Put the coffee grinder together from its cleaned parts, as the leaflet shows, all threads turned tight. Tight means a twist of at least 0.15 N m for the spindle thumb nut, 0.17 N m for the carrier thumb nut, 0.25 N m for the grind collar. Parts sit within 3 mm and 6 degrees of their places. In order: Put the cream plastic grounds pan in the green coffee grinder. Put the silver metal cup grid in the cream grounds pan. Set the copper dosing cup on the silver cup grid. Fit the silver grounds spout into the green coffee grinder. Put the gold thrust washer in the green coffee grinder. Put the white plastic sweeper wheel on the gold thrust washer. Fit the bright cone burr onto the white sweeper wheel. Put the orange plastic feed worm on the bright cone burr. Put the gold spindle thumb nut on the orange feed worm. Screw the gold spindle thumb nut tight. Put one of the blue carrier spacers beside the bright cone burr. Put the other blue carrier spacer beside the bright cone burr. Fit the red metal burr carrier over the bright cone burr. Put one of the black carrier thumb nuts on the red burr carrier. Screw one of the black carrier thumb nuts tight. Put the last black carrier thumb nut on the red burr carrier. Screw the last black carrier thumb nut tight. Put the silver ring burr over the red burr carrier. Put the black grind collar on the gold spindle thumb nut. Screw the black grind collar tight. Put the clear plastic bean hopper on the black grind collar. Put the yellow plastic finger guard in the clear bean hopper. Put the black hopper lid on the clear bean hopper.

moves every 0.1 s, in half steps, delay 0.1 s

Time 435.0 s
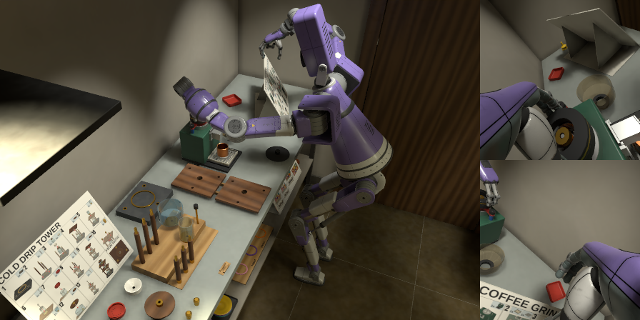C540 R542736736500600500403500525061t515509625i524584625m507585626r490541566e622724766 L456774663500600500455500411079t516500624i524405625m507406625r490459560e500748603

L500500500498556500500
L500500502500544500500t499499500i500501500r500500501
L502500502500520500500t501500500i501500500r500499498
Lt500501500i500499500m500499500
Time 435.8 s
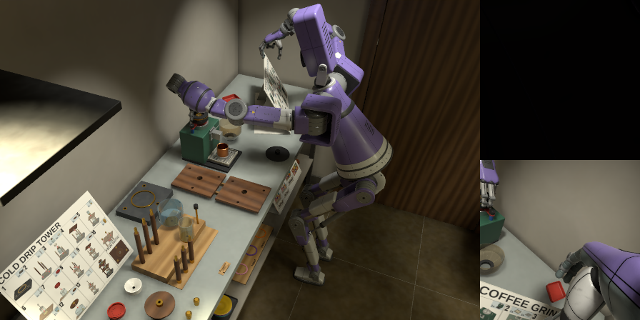C540 R542736736500600500403500525061t515509625i524584625m507585626r490541566e622724766 L456774664500600499445499417085t516503624i524402625m507403625r490458560e500743611

L502500498502442500500m499494500r500501504
L502500498502424500500t499504500i500497500r500501505
L500500500500404500500
L500500500502392500500r500500502
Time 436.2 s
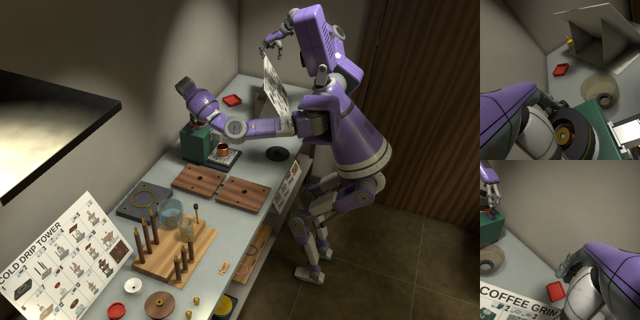C540 R542736736500600500403500525061t515509625i524584625m507585626r490541566e622724766 L456774663500600498498498400096t515510624i524398625m506398625r490460565e501753592

L500500500502390500500t500499500r500500501
L502500500502390500500
L502500502502392500500i499501500
L500500502502390500500
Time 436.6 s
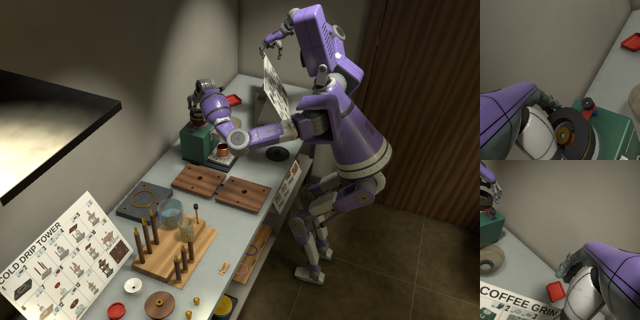C540 R542736736500600500403500525061t515509625i524584625m507585626r490541566e622724766 L457774663500600499572499430096t515508624i524397625m506398625r490460566e503756584

L498500500500388500500
L500500500500390500500e489490563
L500500502500390500500
L500498502498420500500
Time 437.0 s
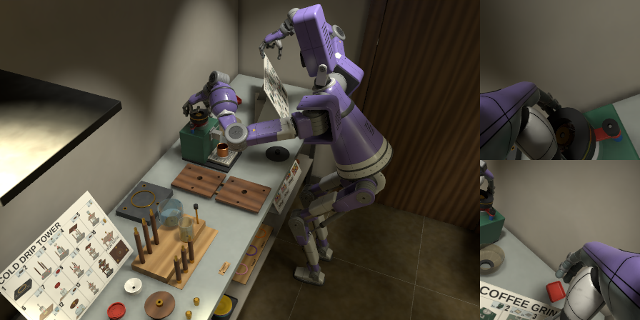C540 R542736736500600500403500525061t515509625i524584625m507585626r490541566e622724766 L456774663500600501600500507096t515509624i523398625m506398625r490460566e501754597

L502498502498466500500
L500500498
hold
Lt500498500i500501500m500501500
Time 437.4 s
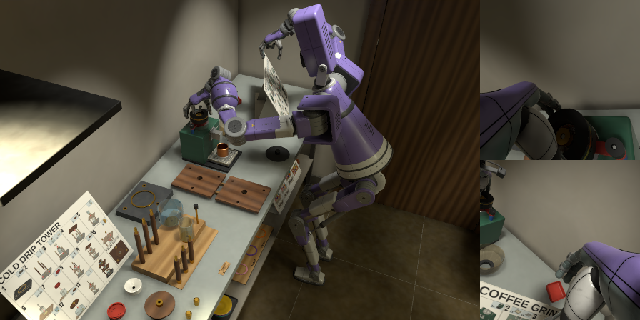C540 R542736736500600500403500525061t515509625i524584625m507585626r490541566e622724766 L456774663500600501598500522096t515509624i523398625m506398625r490460566e501754601

Lt500493500i500505500m500505500
L502500502
Lt500494500i501505500m500505500
Li501504500m500505500
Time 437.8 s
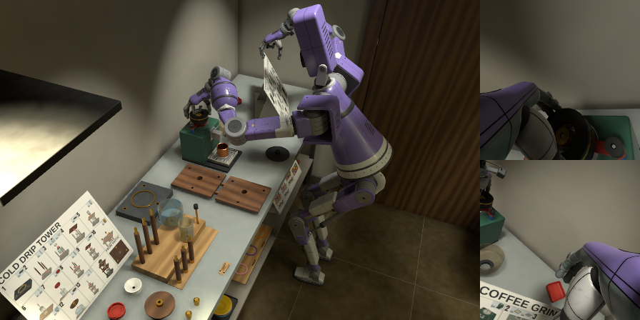C540 R542736736500600500403500525061t515509625i524584625m507585626r490541566e622724766 L457774663500600500598500521082t515501624i524404625m506403625r490460566e501754601

L500500500500502500500t500493501i500503500m500503500
L500500500500504500500t500499500i500502500m500503500
L500500500500534500500i500503500
L500502500500578500500t499500500e504504431
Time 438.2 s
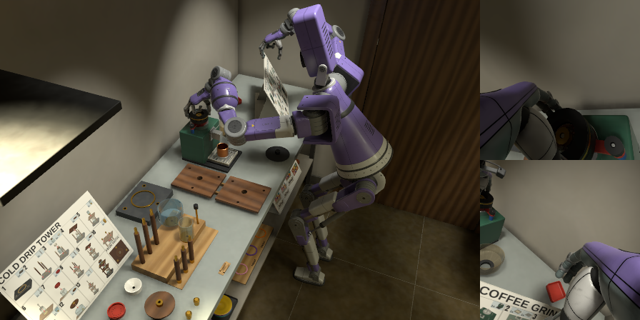C540 R542736736500600500403500525061t515509625i524584625m507585626r490541566e622724766 L457774664500600500599500510079t515500624i523405625m506406625r490460566e501754599

L500502498500602500500
L502500498500612500500i500503500
L502500500500610498500
L500500500500610498500i500505501
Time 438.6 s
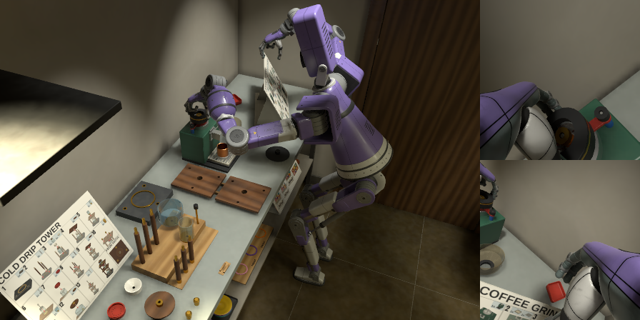C540 R542736736500600500403500525061t515509625i524584625m507585626r490541566e622724766 L457774663500600499577499436079t515500624i524405625m506406625r490460566e503755585

L500500498502610498500m501501500
L500502498502614498500i500505501
L498502498502612500500t500499500
L498502498502610500500i500506501
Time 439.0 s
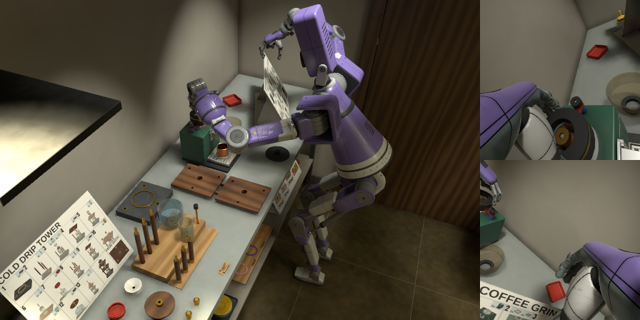C540 R542736736500600500403500525061t515509625i524584625m507585626r490541566e622724766 L457774663500600499505499400079t515500624i524405625m507406625r490460566e501754590

L500502500500596500500m500502501
L500500500500574500500
L500500498498560500500i500506500
L498502498498554500500t500499501i500505501m500499500
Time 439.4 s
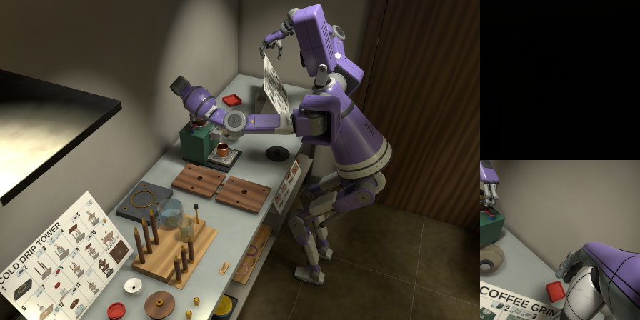C540 R542736736500600500403500525061t515509625i524584625m507585626r490541566e622724766 L457774663500600500443501418079t515501624i524406625m507407626r490460566e500745608

L500500498498538500500t500506501i499499501m500493500
Lt501508500i499495501m500489499
Lt501508499i499494501
L498500500500498502500t500504499i500494499m500496499
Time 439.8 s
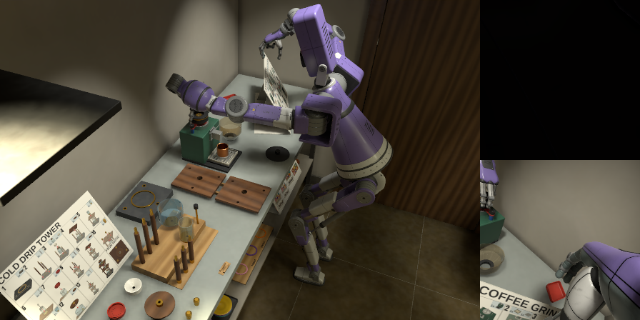C540 R542736736500600500403500525061t515509625i524584625m507585626r490541566e622724766 L457774663501600500434500425094t515508624i523401626m507398625r490460566e501738617

L498500502500482502500t500501500
L500502502500458500500
L500502498500444500500i501496499e495550412
L500500498502438500500i501495498
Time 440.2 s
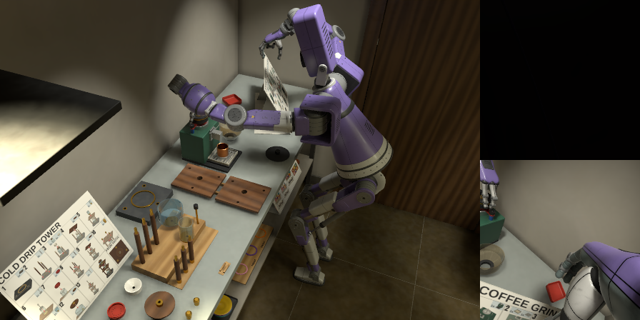C540 R542736736500600500403500525061t515509625i524584625m507585626r490541566e622724766 L456774663499600499456499410095t515509624i523401627m507397625r490460566e500746604

L502500500502422500500
L500500500500402500500
L500500500502392500500i500497499
L500502500502388500500
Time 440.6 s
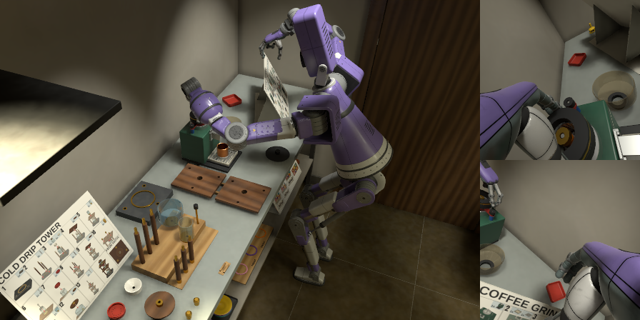C540 R542736736500600500403500525061t515509625i524584625m507585626r490541566e622724766 L457774663500600499522499402095t515509624i524400626m507397625r490460566e502754587

L500502500502388500500
L500500502502390500500e500494496
L500500500502390500500
L500498500500390500500
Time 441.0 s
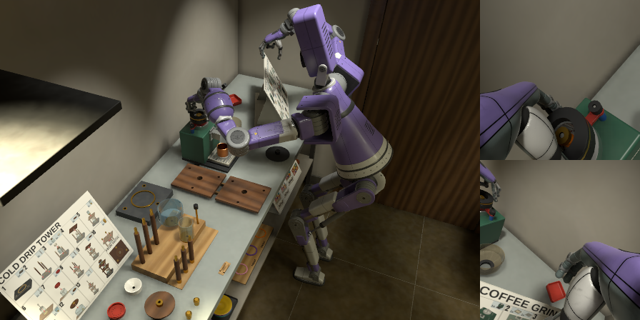C540 R542736736500600500403500525061t515509625i524584625m507585626r490541566e622724766 L457774663500600500592500461095t515509624i524400626m507397625r490460566e502754586

L500500502500390500500
L500500502500394500500t500497500i500498499m500503500
L500500502498430500500t500494500i500504499m500506500
L502500500498474500500i500507499
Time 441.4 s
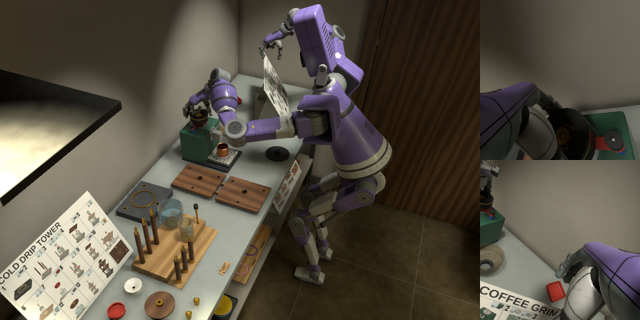C540 R542736736500600500403500525061t515509625i524584625m507585626r490541566e622724766 L456774664500600501598500519090t515506624i524401626m507400625r490460566e501753600

L502500498t500495500i500495498m500506500
Lt500496501i500497500m500503501
Lt500485501i500504501m500508500r500500499
L500500502500508500500t501474500i499515502m499513500r500500497e499494492
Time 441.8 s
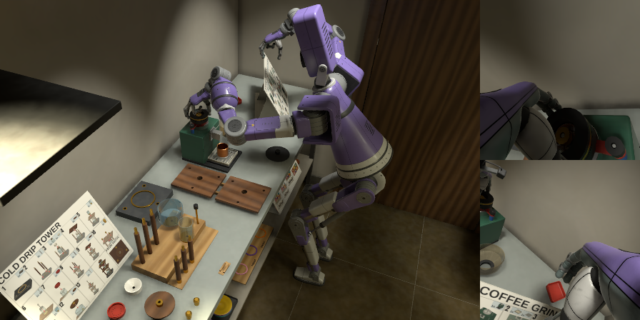C540 R542736736500600500403500525061t515509625i524584625m507585626r490541566e622724766 L457774663500600500598500521078t515498625i523404626m507407625r490460565e501753601

L500500500500544500500t500502500i500502500m499500500r500500501e501496460
L498502498500586500500t500495500i500499500m500503500r500500501
L500502498500606498500t500482500i500506501m500509500r500500499
L500502498500612498500t500469498i500513502m500514499r500500497
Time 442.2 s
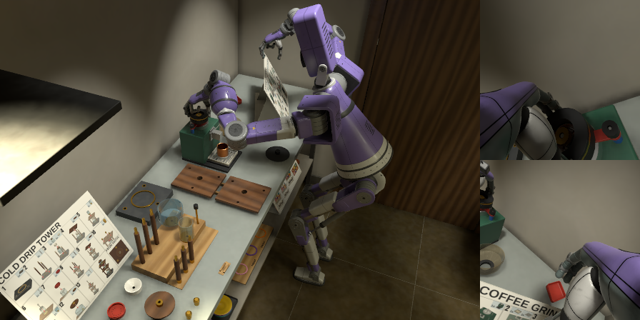C540 R542736736500600500403500525061t515509625i524584625m507585626r490541566e622724766 L457774663500600499595499469077t516498625i523404626m506407625r490460565e502754589

L500502500502610500500t500471498m500514499
L498502500502610500500t500474499i500512501r500500497
L498502500500612498500t500477499i499510501m500513499r500500497
L498502500500614498500t500479499i499509500m500512499
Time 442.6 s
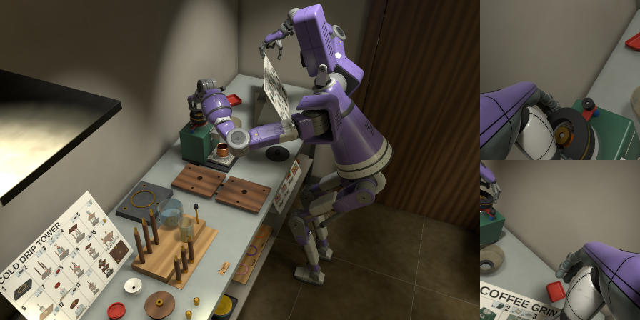C540 R542736736500600500403500525061t515509625i524584625m507585626r490541566e622724766 L457774663499600499540499408075t515497625i524405626m506408625r490460561e503754584

L498502500500610498500t500480499i499508500m500511499r500500497
L498502500500608498500t500481500i500507501m500510500
L500502500500588498500t499484500i500506501m500509500r500499497
L500502500500570498500t498487500i500504501m500507500
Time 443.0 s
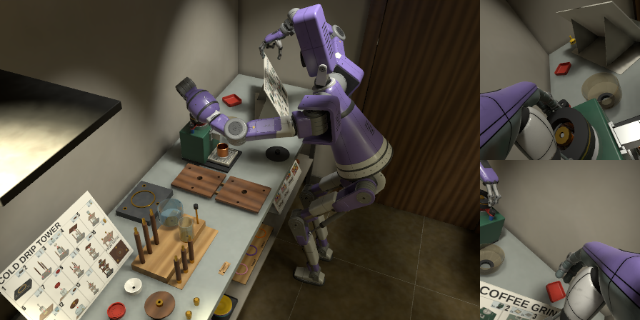C540 R542736736500600500403500525061t515509625i524584625m507585626r490541566e622724766 L456774663500600501461500408076t516497625i523405626m506408625r490459557e500749600

L500502500498558500500t498489500
L500502502498554500500t499491500i500503500m500506500r500499499
L500500502498534500500t500497500i500502500m500502500r499500500
L502500502t501500500i500499500m500499500r500500501
